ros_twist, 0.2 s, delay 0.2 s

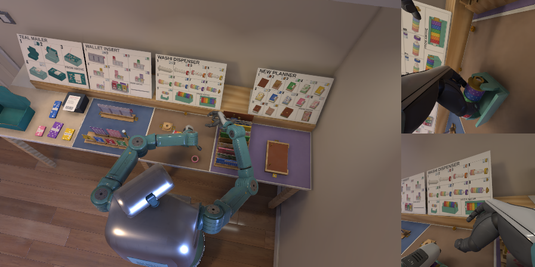R 651 -134 177, 0 82 -58, 100 -1 0, 33, tips 15 13 124, 15 80 125, 7 43 74. L 580 9 58, -5 53 -85, -99 9 11, 22, tips 15 -21 124, 15 -72 125, 6 -45 63. Base. Camera -79 -223 1482, 44 8 -90, 18 -98 0

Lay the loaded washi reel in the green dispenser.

right_twist: {linear: {x: 0.000, y: 0.000, z: 0.000}, angular: {x: 0.00, y: 0.00, z: 0.00}}
right_gripper: {position: 0.034}
right_thumb: {thumb_x: 0.000, thumb_y: 0.000, thumb_z: 0.000}
right_index: {index_x: 0.000, index_y: 0.000, index_z: 0.000}
right_middle: {middle_x: 0.000, middle_y: 0.000, middle_z: 0.000}
left_twist: {linear: {x: 0.003, y: 0.002, z: -0.018}, angular: {x: 0.03, y: -0.02, z: 0.00}}
left_gripper: {position: 0.007}
left_thumb: {thumb_x: 0.000, thumb_y: 0.000, thumb_z: 0.000}
left_index: {index_x: 0.000, index_y: 0.000, index_z: 0.000}
left_middle: {middle_x: 0.000, middle_y: 0.000, middle_z: 0.000}
cmd_vel: {linear: {x: 0.000, y: 0.000}, angular: {z: 0.00}}
